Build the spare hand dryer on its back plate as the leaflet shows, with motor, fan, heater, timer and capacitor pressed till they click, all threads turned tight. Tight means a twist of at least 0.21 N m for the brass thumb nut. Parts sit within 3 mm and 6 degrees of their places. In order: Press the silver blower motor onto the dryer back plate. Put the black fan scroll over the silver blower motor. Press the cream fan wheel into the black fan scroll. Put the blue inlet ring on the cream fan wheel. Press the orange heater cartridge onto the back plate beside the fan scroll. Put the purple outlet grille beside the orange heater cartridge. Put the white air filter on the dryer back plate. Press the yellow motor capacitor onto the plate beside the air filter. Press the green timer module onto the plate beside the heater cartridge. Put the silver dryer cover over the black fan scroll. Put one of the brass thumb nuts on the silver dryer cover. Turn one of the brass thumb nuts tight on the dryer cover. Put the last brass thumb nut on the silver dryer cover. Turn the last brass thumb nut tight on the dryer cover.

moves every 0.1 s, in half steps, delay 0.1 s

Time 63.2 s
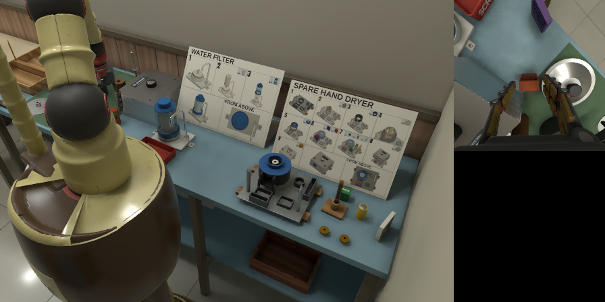C542 R380719564500600500402500478066e399567501

R500508497
R500506497
R500508497
R500504497
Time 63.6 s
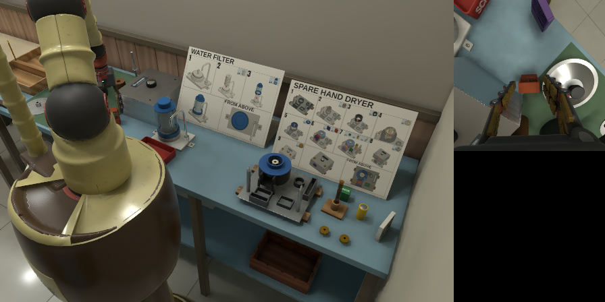C542 R380722564500600500402500478066e398570502

hold
hold
R500496497500500500470
hold
hold
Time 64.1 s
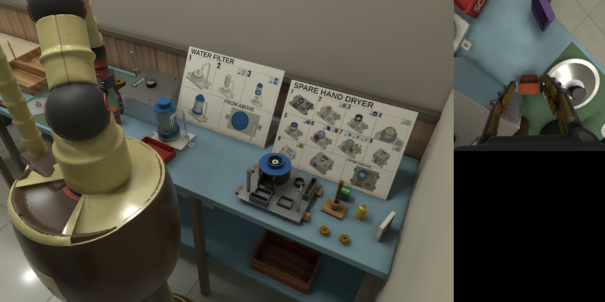C542 R380723564500600500402500478066e398570502

hold
hold
hold
hold
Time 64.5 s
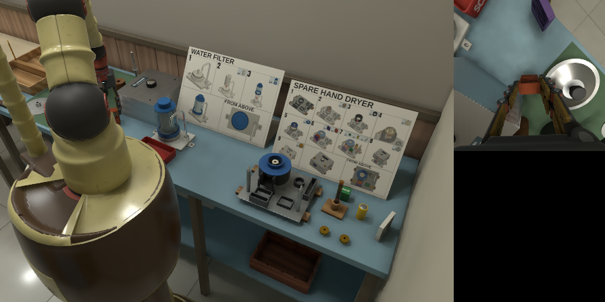C542 R380723565500600500402500478047e398570502

hold
hold
hold
hold
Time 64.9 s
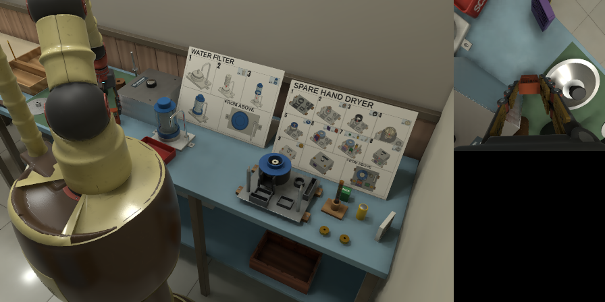C542 R380723565500600500402500478047e398570502

hold
R502470496
R502442496
R500410497
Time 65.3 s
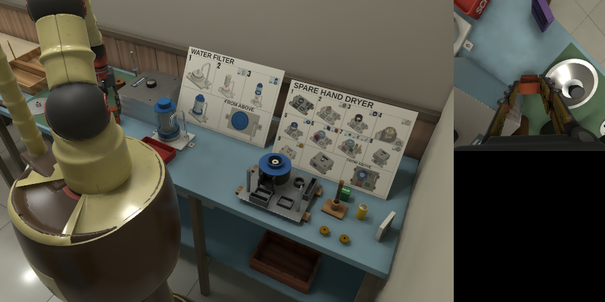C542 R381719564500600500402500478047e398569501

R500396497
R499386499
R500386497
R500384497
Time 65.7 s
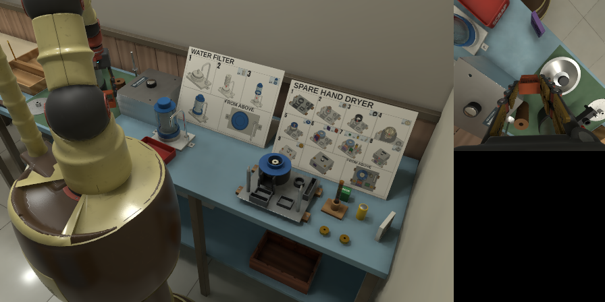C542 R380695564500600501402500478047e401551492

R502386496
R509394492
R519406483497502500500
R534426472499506501500
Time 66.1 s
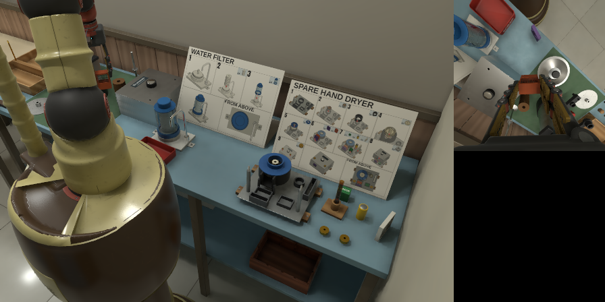C542 R382676564500600500402500478047e403541485

R549444462500508500500
R565466450499510499500
R577480439499510499500
R585492433499512499500
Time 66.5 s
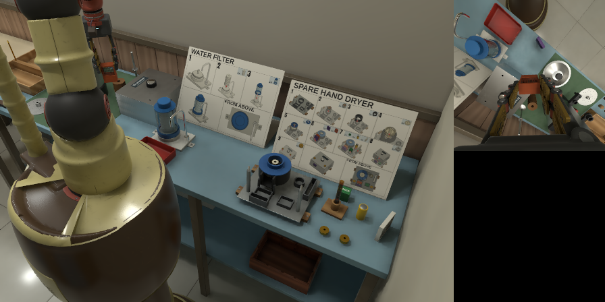C542 R393666555500600500401500484047e409531475

R587494433499514499500
R589498429499514499500
R589498431499512499500
R589498429499512499500
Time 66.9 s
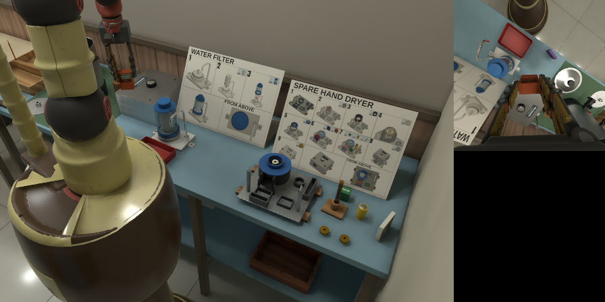C542 R412666541499600500400499494047e418525465

R590498430499514499500
R590498430499514499500
R589498429499512499500
R590498430500512497500
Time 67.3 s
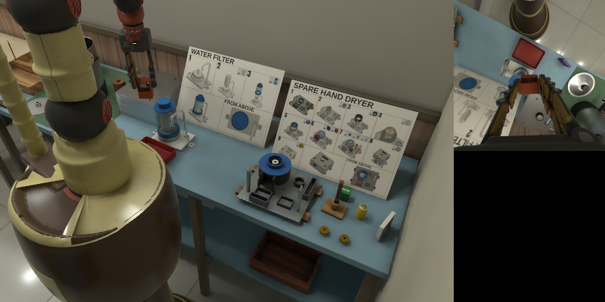C542 R433666525499600500400499505047e428519453

R590498430500514497500
R590500430499514499500
R583498434497512497500
R553498458
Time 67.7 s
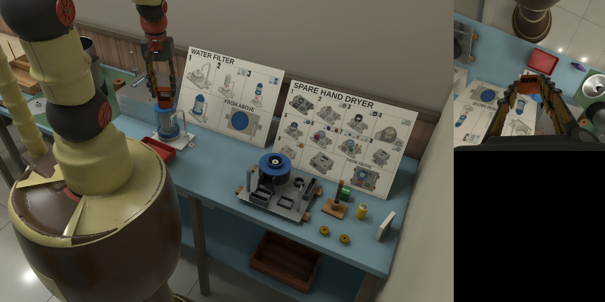C542 R452666511499600501401499514047e434517445

hold
R500498497499500499500
hold
hold
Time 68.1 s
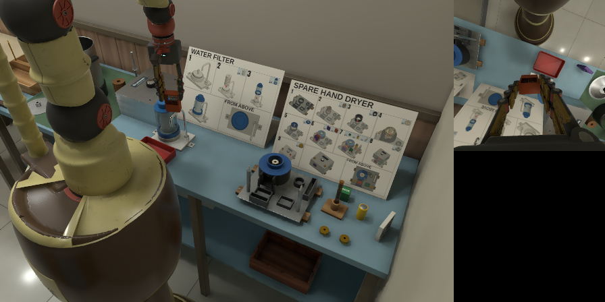C542 R454667509500600500401500515047e434517445

hold
hold
R502496496
hold
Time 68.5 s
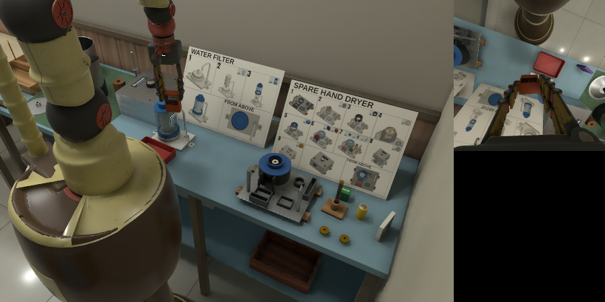C542 R455667509500600500401500515047e434517445

hold
R538498471501506499500
R575498443501512499500
R593498427500514500500
R593496427499514499500
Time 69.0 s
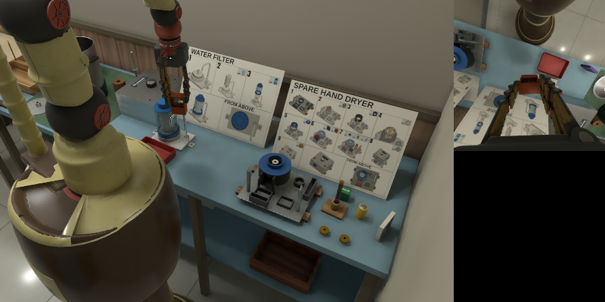C542 R465667502499600501402499521047e438516440

R591498427497514497500
R589500429499514496500
R588500430497512497500
R589498429497512497500
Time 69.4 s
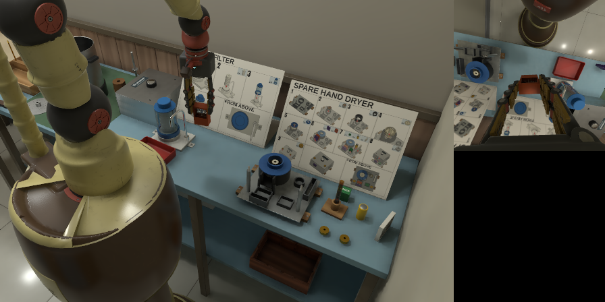C542 R484667488499600501405499530047e445516435

R592498429497514497500
R592498426497514497500
R591498427499512499500
R590500430500512497500
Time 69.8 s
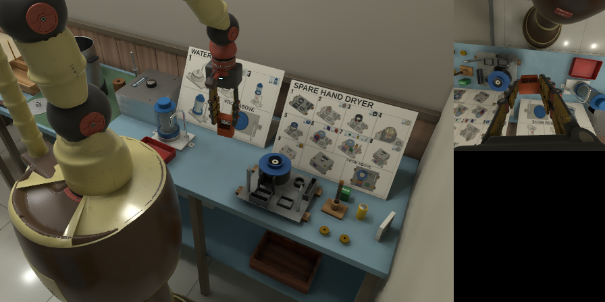C542 R501668475499600500408499538047e450517433

R585506433497512497500
R579514438497512497500
R564530448497510497500
R550548460499508499500
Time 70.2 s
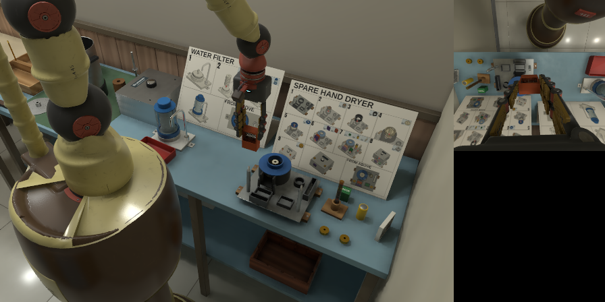C542 R521670460499600501412499547047e463521430

R533568474
R518584484500502497500
R506594492
R499594499
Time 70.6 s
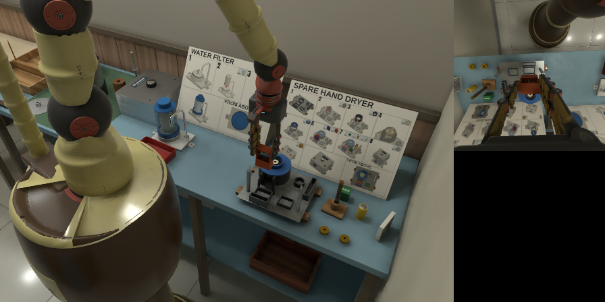C542 R527686455499600500413499550047e477531433

R494584500
R496572498
R497558500
R497544500
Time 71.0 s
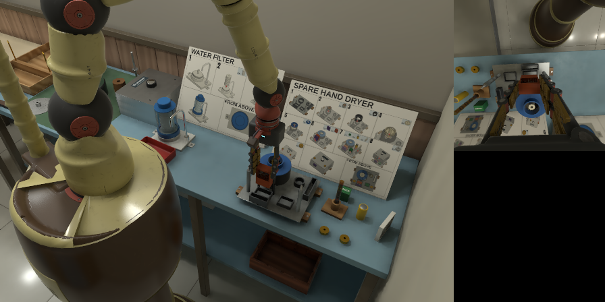C542 R527704455500600500413500550047e486541437

R497528500
R496516498
R497506500
hold
